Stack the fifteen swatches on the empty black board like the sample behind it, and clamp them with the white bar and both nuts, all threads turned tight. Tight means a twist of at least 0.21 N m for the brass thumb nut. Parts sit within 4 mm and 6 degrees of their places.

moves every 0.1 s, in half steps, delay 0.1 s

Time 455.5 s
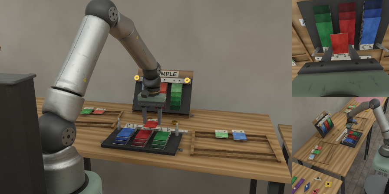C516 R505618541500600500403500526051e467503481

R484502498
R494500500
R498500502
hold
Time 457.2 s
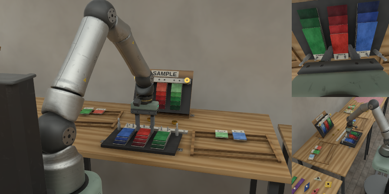C516 R500625540500600500403500526051e467504484

hold
R500502500500502500510
R500502500500502500509
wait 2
R500488500
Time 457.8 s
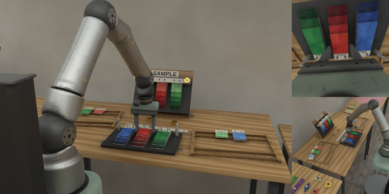C516 R500626540500600500404500527060e467504484

R500470500
R487458516500498500500
R461460541
R440468562502498500500
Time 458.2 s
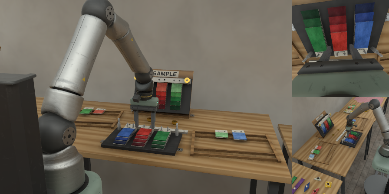C516 R499620541500600500404500526060e465502482

R432476570504498500500
R432486574504496500500
R432494576502496498500
R430498576504496498500
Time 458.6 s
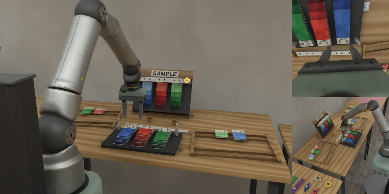C516 R485614556500600502403500524060e459503486

R430500574504496500500
R430502574504496500500
R430504574506494500500
R430506574506494500500
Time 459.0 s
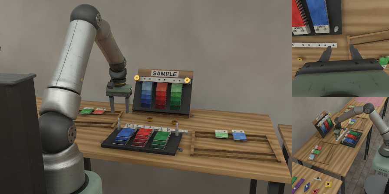C516 R469614573501600504402500521060e453508495

R432508574504496500500
R432512574504496498500
R430514574506496498500
R430516574506496500500
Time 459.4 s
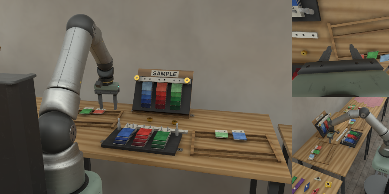C516 R453616589502600508402500518060e446517504

R432518574504496500500
R434518572504496500500
R432518572504496500500
R432518572504496500500
